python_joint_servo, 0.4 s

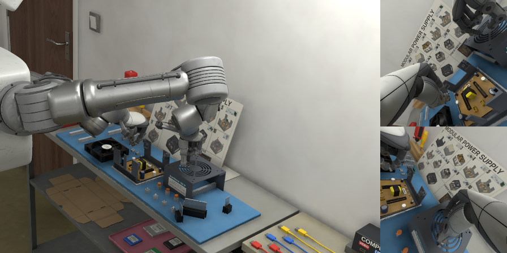R joints 95 58 -114 96 -107 23 -136, 643 -173 111, 0 0 -100, 87 49 0, 9, tips 17 33 123, 18 69 123, 7 47 80, -11 43 71. L joints 58 25 -78 117 13 -113 83, 578 26 120, 18 30 -93, -98 2 -19, 0, tips 17 -42 134, 18 -59 135, 7 -48 69, -11 -46 61. Torso joints 782. Base. Camera -435 -1270 922, 64 65 -41, 74 -67 9
right.servo_j([1.663, 1.020, -1.994, 1.682, -1.867, 0.396, -2.372])
right.gripper.move(0.009)
right.move_thumb(0.017, 0.033, 0.123)
right.move_index(0.018, 0.069, 0.123)
right.move_middle(0.007, 0.047, 0.080)
right.move_ring(-0.011, 0.043, 0.071)
left.servo_j([1.016, 0.445, -1.356, 2.046, 0.219, -1.968, 1.453])
left.gripper.move(0.000)
left.move_thumb(0.017, -0.042, 0.134)
left.move_index(0.018, -0.059, 0.135)
left.move_middle(0.007, -0.048, 0.069)
left.move_ring(-0.011, -0.046, 0.061)
torso.move(0.782)
base.move(0.000, 0.000, 0.000)

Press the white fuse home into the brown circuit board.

right.servo_j([1.662, 1.018, -1.994, 1.681, -1.869, 0.397, -2.370])
right.move_thumb(0.017, 0.033, 0.122)
right.move_index(0.018, 0.068, 0.124)
right.move_middle(0.007, 0.047, 0.081)
left.servo_j([1.097, 0.370, -1.583, 2.007, 0.230, -1.973, 1.694])
left.move_thumb(0.018, -0.055, 0.130)
left.move_index(0.020, -0.047, 0.131)
left.move_middle(0.007, -0.048, 0.068)
left.move_ring(-0.011, -0.047, 0.060)
